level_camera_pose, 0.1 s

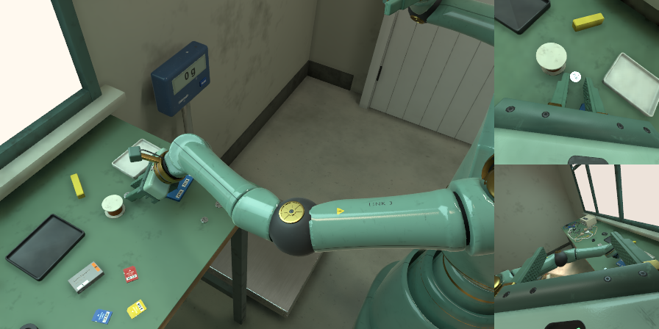R 198 324 670, -78 7 -62, -61 12 78, 110. L -253 751 585, -71 70 10, 13 0 99, 25. Camera 773, 1 75 67, 100 -1 0
R549581418422507438439512578110 L437688396429570510513500599025

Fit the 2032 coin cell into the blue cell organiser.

L436688396429570510513500599025
